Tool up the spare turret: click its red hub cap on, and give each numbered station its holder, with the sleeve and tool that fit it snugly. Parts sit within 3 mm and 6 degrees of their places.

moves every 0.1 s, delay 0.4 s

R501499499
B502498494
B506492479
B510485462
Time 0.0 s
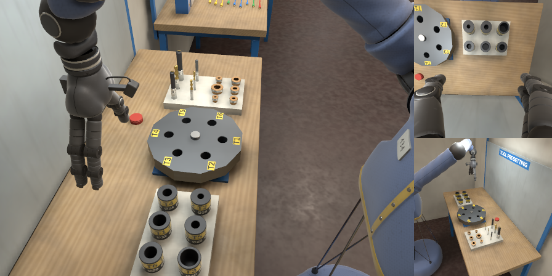C544 R450612366500600500482500402152t500408677i515590678m485590678e524522446

B512481451
B513481449
B511484457
B507490474
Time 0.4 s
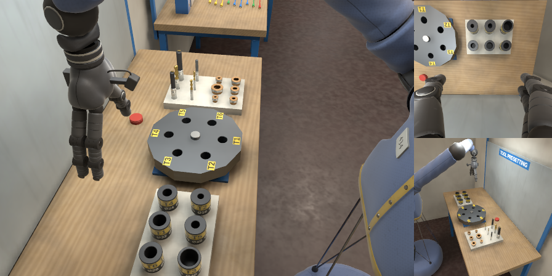C544 R449612380500600500476500403152t500408677i515590678m485590678e528522456

hold
hold
hold
hold
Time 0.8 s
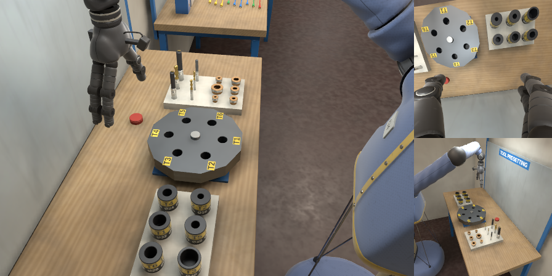C544 R451612412500600499465499406152t500408677i515590678m485590678e538522476

hold
hold
hold
hold
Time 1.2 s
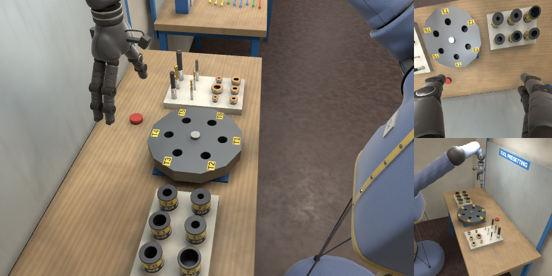C544 R451612411500600500465500406152t500408677i515590678m485590678e538522477

hold
hold
R501504500t500505500i500495500m500495500e499501500
R500508502t500512500i500488500m500488500e500500500
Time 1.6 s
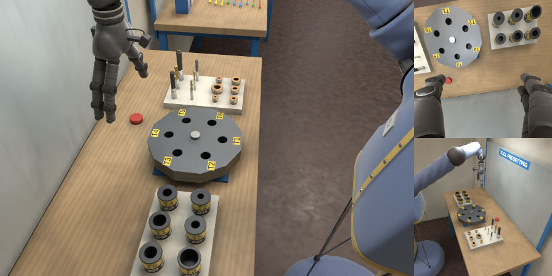C544 R451612411500600499465500406152t500408677i515590678m485590678e538522477

R499512505t500511500i500489500m500489500e502497500
R498514508t500510499i500490499m500490499e504495500
R498517512t500507499i500489499m500489499e505494501
R497518515t500506500i500489500m500489500e505495502
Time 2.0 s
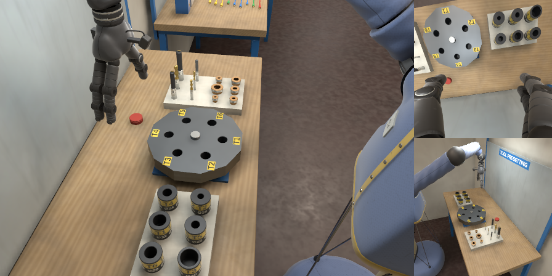C544 R451614412500600500465500406148t500414677i515584679m485584679e538522477

R496519519t500506500i500488500m500488500e504497504
R495520521t500507500i500487500m500487500e501504508
R495520523t500508500i500488500m500488500
R496520524t500508500i500488500m500488500
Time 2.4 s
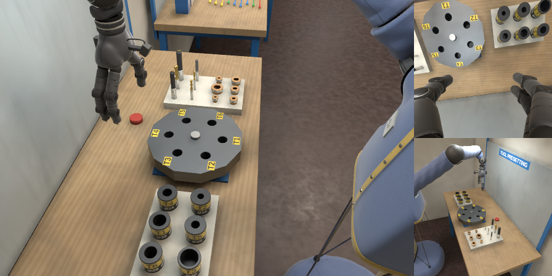C544 R450621417501600500465500406122t500425676i515570678m485570678e541518477

R495519523t500508500i500488500m500488500
R495519523t500509500i500488500m500488500
R495519523t500510500i500488500m500488500
R495518524t500510500i500495500m500495500
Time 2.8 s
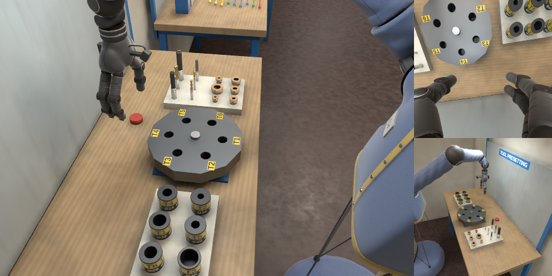C544 R448630427501600499465500406098t500434677i515555678m485555678e541521481

R495517525t500510500i500495500m500495500
R495518525t500511500i500496500m500496500
R495519524t500512500
R495518524t500506499i500494499m500494499
